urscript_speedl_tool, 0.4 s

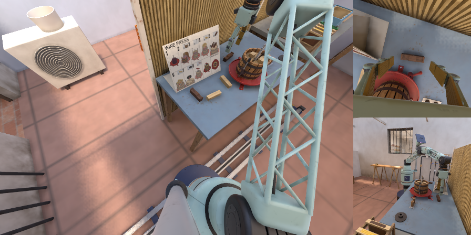R 440 578 905, -1 100 -1, 71 1 70, 130. Base. Head 31 64. Camera 1445, 0 90 44, 100 0 0

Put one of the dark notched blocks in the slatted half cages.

speedl(in_tool([0.001, 0.001, 0.006, 0.00, 0.00, 0.00]), a=5)
rq_move(66)
set_base([0.000, 0.000, 0.000])
set_head([0.00, 0.00])
